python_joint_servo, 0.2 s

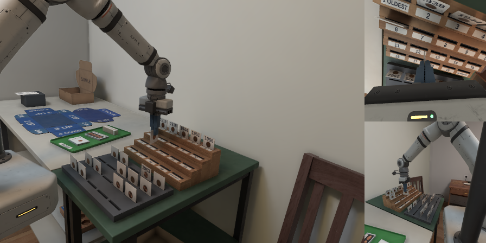R joints -75 32 95 -1 53 -22, 209 541 944, 1 -1 -100, 99 13 0, 0. Torso joints 472. Base. Camera 733 -135 1238, -50 82 -28, 84 54 8
arm.servo_j([-1.306, 0.563, 1.656, -0.011, 0.930, -0.391])
arm.gripper.move(0.000)
torso.move(0.472)
base.move(0.000, 0.000, 0.000)

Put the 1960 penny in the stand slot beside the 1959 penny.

arm.servo_j([-1.322, 0.619, 1.558, -0.006, 0.970, -0.857])
